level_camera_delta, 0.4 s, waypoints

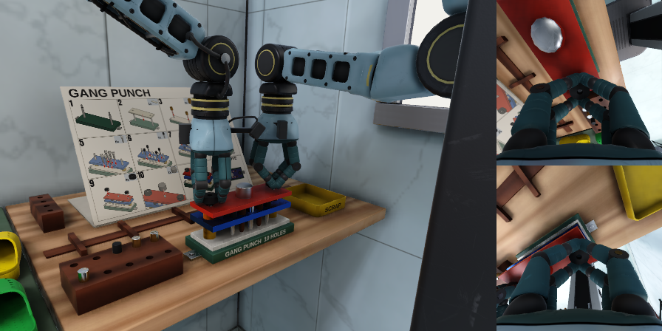R 56 194 634, 0 100 0, 99 0 17, 0, tips 20 -3 127, 19 4 128, -19 4 128, -19 -5 129. L -59 195 534, 0 100 0, 26 0 -96, 0, tips 20 5 128, 19 -3 128, -19 -4 128, -19 3 127. Base. Camera 295, 1 25 97, 100 -3 0

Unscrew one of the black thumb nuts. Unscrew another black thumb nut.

R499498500500387501500t499507497i500484491m500486493r500517491 L501498499500387500500t499489495i500519489m500521487r500483490 B500500500
